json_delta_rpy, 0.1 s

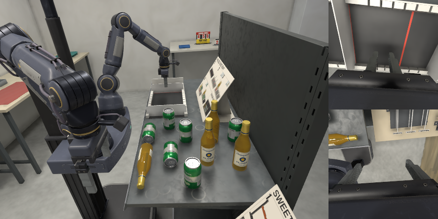R 232 -468 275, 0 0 -100, 0 -100 0, 110. L 370 441 118, 0 1 -100, 0 -100 -1, 26. Base. Camera 439 -827 652, -6 86 -50, 100 3 -7

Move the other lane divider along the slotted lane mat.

{"left": {"position": {"x": 0.3, "y": -26.3, "z": -0.6}}}
